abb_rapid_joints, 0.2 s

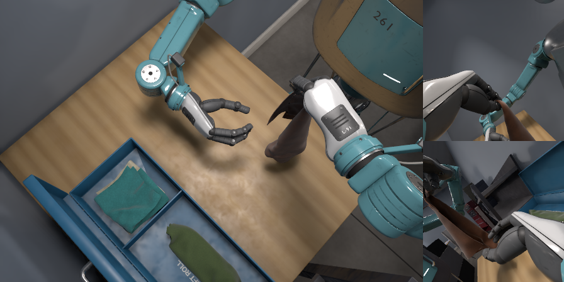R joints 46 32 -42 64 131 -85 -8, 434 -122 1052, -74 65 -15, 66 75 -1, 25, tips 15 27 124, 21 66 125, 4 67 125. L joints 72 19 -47 90 120 -70 -28, 396 -49 1253, -36 -53 -77, 2 82 -58, 0, tips 12 -41 125, 22 -50 125, 4 -51 126. Torso joints 390. Base. Camera 682 9 1773, -22 -20 -96, -69 72 1
T_ROB_R: MoveAbsJ [46.3,32.0,-42.1,63.5,131.1,-85.2,-8.1], vmax, fine, tool0;
T_ROB_R: g_MoveTo 24.9;
T_ROB_R: Set_thumb [15.1,26.9,124.1];
T_ROB_R: Set_index [21.2,66.4,125.2];
T_ROB_R: Set_middle [4.3,67.2,125.0];
T_ROB_L: MoveAbsJ [71.7,18.8,-46.6,89.6,119.7,-70.3,-28.3], vmax, fine, tool0;
T_ROB_L: g_MoveTo 0.0;
T_ROB_L: Set_thumb [12.0,-40.5,124.7];
T_ROB_L: Set_index [22.2,-49.6,125.5];
T_ROB_L: Set_middle [3.9,-50.6,126.0];
Set_torso [389.5];
Set_base [0.0,0.0,0.0];

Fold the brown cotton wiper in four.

T_ROB_R: MoveAbsJ [47.3,31.1,-42.7,62.3,131.3,-87.6,-8.2], vmax, fine, tool0;
T_ROB_R: g_MoveTo 21.7;
T_ROB_R: Set_thumb [15.1,30.9,124.1];
T_ROB_R: Set_index [21.2,63.4,125.2];
T_ROB_R: Set_middle [4.3,66.2,125.0];
T_ROB_L: MoveAbsJ [73.1,17.3,-47.8,86.5,123.2,-73.4,-31.9], vmax, fine, tool0;
T_ROB_L: Set_thumb [16.6,-59.3,117.9];
T_ROB_L: Set_index [19.7,-36.9,120.1];
T_ROB_L: Set_middle [4.6,-43.6,122.4];
